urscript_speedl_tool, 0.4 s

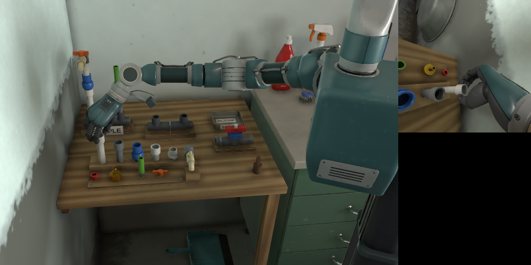R -293 668 1001, -32 93 19, -51 0 -86, 23, tips 15 28 124, 24 66 125, 6 66 125, -10 40 60, -21 39 55. Base. Camera 793, 2 54 84, 100 -3 0

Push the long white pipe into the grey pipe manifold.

speedl(in_tool([-0.034, -0.022, -0.090, 0.03, -0.01, 0.03]), a=5)
rq_move(234)
set_thumb([0.000, -0.006, 0.002])
set_index([0.001, 0.003, 0.001])
set_middle([0.000, 0.000, 0.000])
set_ring([0.000, 0.003, -0.005])
set_little([-0.003, 0.002, -0.007])
set_base([0.000, 0.000, 0.000])
